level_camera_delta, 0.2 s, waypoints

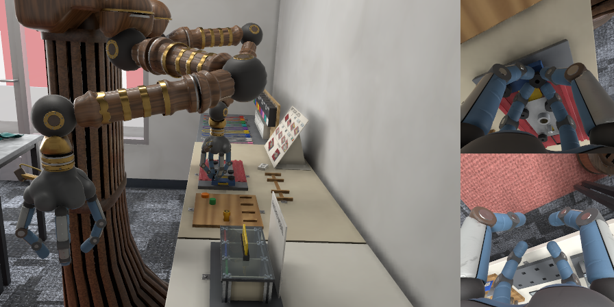R -326 446 727, 0 100 0, 93 0 37, 60, tips 0 -40 179, 40 0 179, 0 40 179, -40 0 179. L -34 584 1605, 0 100 0, -91 0 -41, 22, tips 0 20 179, 20 0 179, 0 -21 179, -21 1 178. Base. Camera 644, 2 29 96, 100 -5 0

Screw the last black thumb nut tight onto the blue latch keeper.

R500500501500500500499t500500500i500500501m500500501r500500501 L501500502500548500485t500485492i479499488m501521488r519500489 B500500500
